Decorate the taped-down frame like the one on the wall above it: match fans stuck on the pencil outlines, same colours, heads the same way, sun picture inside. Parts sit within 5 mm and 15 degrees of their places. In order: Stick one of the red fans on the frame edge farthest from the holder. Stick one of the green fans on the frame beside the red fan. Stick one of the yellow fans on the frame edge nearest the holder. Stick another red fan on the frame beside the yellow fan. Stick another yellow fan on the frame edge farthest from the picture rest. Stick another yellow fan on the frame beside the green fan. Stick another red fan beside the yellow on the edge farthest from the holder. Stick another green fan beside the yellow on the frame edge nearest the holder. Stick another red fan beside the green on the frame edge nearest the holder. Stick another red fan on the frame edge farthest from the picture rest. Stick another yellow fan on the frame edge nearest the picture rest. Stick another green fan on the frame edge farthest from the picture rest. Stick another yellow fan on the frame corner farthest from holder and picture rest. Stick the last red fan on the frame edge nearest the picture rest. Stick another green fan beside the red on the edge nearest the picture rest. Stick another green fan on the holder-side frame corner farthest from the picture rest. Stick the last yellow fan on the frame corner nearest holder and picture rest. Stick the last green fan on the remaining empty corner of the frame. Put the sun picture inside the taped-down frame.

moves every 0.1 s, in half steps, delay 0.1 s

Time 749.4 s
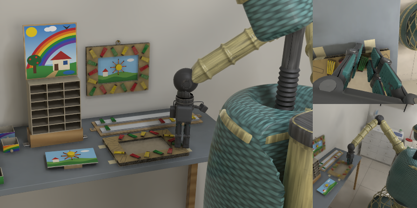C523 R533708672500600500496500400022e632583665

R500468500
R500456506502494500508
R503468522500478500500
R507484549500460500500
R513494575500440500500
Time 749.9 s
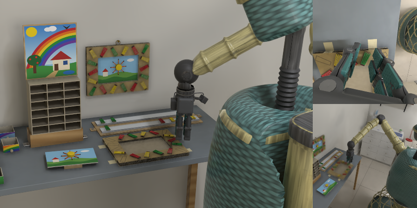C523 R533701675500600500507500400030e636581664

R516496591500424500500
R516498597500418500500
R516500599500418500500
R518502599502420500500
R516500597502422502500
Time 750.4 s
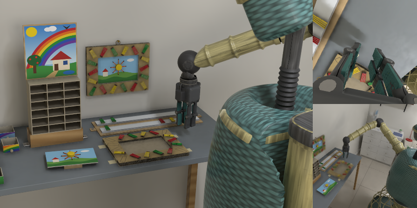C523 R537700701500600499571499430030e644594670

R516500595502422502500
R516502595502420500500
R514502593502422500500
R512504589502420500500
R513508583502420502500
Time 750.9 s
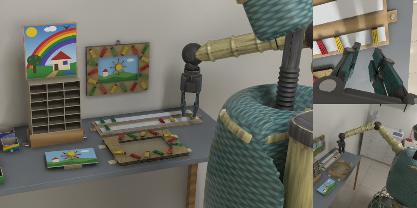C523 R542700725500600499599500490030e645607674

R510512563502438502500
R506514538504460500500
R499508516504480500500
R498500504502494500500
hold
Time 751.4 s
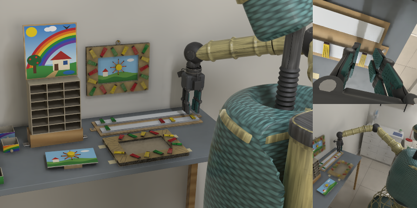C523 R544703740500600500593501538030e643614677

hold
R498512498
R498524498
R500524498
R500514500
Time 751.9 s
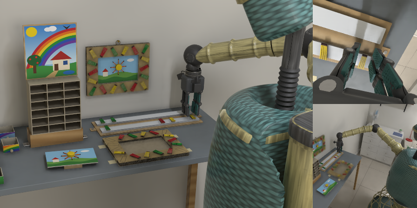C523 R544706740500600500592500538030e642616677

hold
R498500498
R498500498500500500479
hold
hold
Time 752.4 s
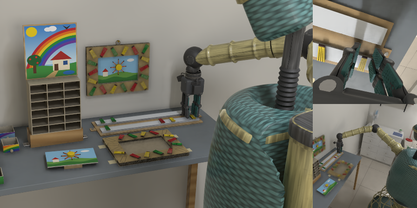C523 R544708740500600500592500538030e642616677

R500498500
hold
hold
R500478498500500498495e498482496
R498460496500502498500
R495464480500518500500
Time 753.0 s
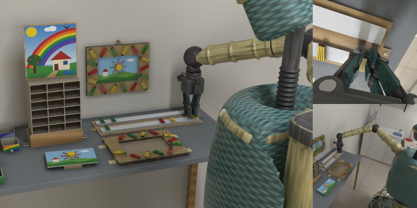C523 R544706740500600500592500538013e642615677

R495480460500538500500
R494490437500558500500
R491492419500572500500
R490494411498580500500
R490496411498580500500
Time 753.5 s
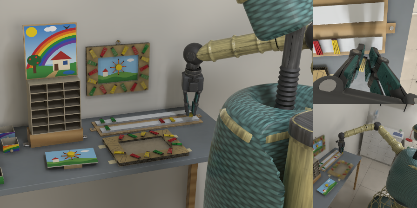C523 R543701729500600501600500504013e646607674

R490500411498580500500
R490500411498580500500
R488498407498584500500
R490498407498584498500e487452481
R490498409498582498500e481448479
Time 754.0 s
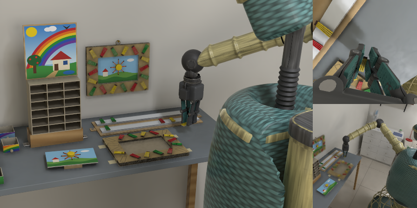C523 R540701702500600501569501428013e647596670

R488498407498584500500e477444476
R488498407498584500500e456420463
R490498409498582500500e447414458
R488500411500584500500
R489506415500588500500
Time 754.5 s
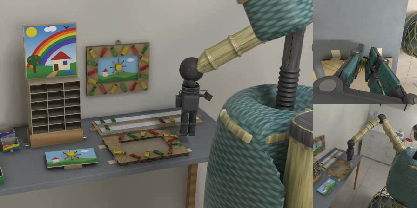C523 R538701677500600500498500400013e637577662

R493512425498580500500
R493514447498556500500
R496516470498534500500
R499520488500516500500
R500522498500504500500
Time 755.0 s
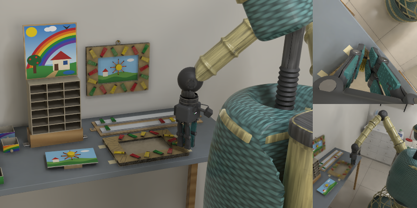C523 R536704660500600500441500420013e625565654

R500520500
R500516500
hold
R498502500
hold
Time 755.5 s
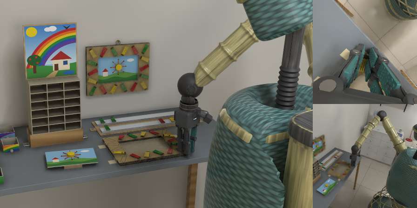C523 R536708659500600500439500421013e623567655

hold
R500500500
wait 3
R500500500500500500510
R500500500500500500509
hold
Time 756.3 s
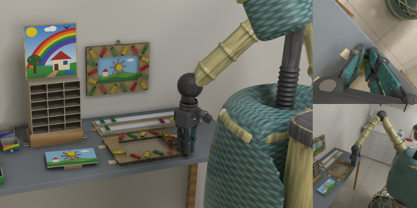C523 R536708659500600500439500421018e623567655

hold
R498494498
R500474498
R498458504500502500508
R493464522500506500500
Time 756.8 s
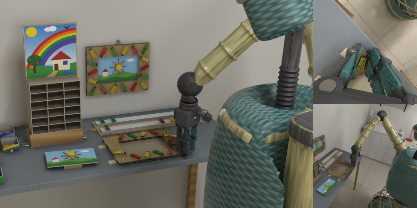C523 R536706659500600500439500421022e624566655

R485482547500512498500
R473492580500520498500
R463496606500526500500
R462498618500528500500
R460500622500530500500e462536524
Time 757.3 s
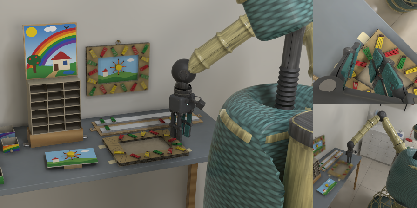C523 R531700673500600500430500428030e623569657

R458500622502530500500e456538523
R460502620502530500500e454540523
R465506608502528500500e455540521
R470510590502524500500e459538517
R478514563502518502500e469530512
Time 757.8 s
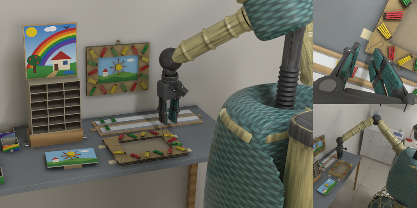C523 R520701708501600499412500453030e612581664

R488514535502512500500e480520507
R495506516
hold
hold
R500502498
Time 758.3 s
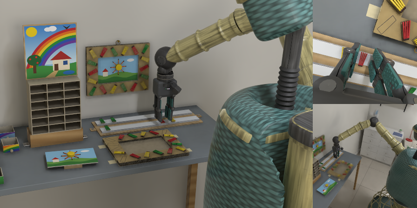C523 R516703718501600499408500462030e607586666

R500512500
R500522500
R500522500
R500514500502500502500
R500506498
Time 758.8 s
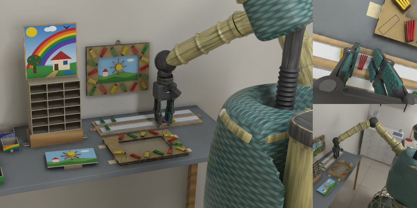C523 R516707718501600499408500462030e606588667

hold
hold
R500498500500500500479
R500498500
hold
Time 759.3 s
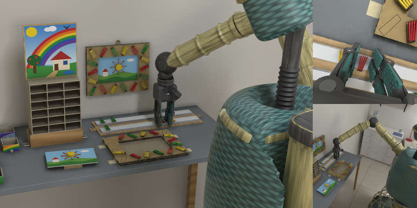C523 R516708718500600500408500462028e607588667

hold
hold
R500500500500500500495
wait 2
R500478500
R498460496500498498500
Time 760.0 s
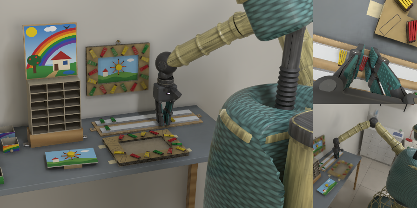C523 R516708718499600500408499462014e607588667

R489462483500484500500
R476480466500464500500
R458492443500440500500
R443494420500418500500e480500499
R436496410500410500500e474504498
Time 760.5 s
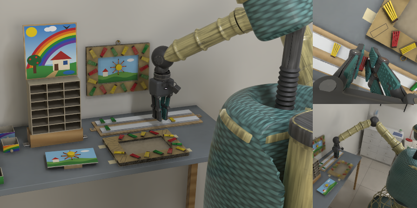C523 R511701711500600500421500438014e607585666

R434498406500408500500e472510500
R436502406498406500500e470516502
R436500408498406500500
R434500408500408502500
R434502408500408502500
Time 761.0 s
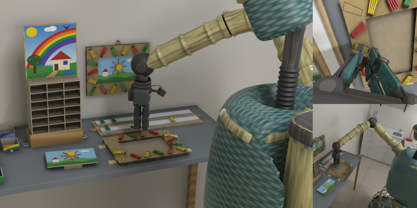C523 R494700685501600500498500400014e599588666

R441506418498410500500
R450510431498418500500
R465514452500440502500
R480518471500464502500e480514501
R491520485500482500500
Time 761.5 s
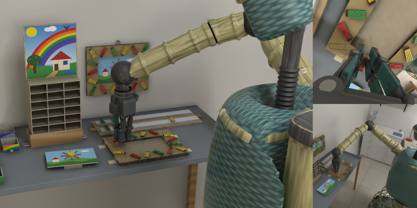C523 R479703665500600500568500427014e589595666

R498522496
R500522500
R502518500
R500510500
hold
